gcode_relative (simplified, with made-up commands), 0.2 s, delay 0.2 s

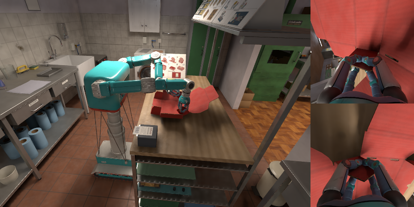R 606 -161 57, -8 -9 -99, -80 60 1, 4, tips 0 -8 122, 6 0 123, 0 9 123, -7 0 122. L 592 88 67, 88 -1 -48, -34 -72 -61, 1, tips 0 6 122, 7 0 123, 0 -8 123, -7 0 123. Base. Camera 479 -1111 688, -7 85 -52, 100 10 3

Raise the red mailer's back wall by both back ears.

T1 G91 G1 X0.0 Y0.0 Z0.0 A0.0 B0.0 C0.0 S0.0
T2 G91 G1 X0.0 Y0.0 Z0.0 A0.0 B0.0 C0.0 S0.0
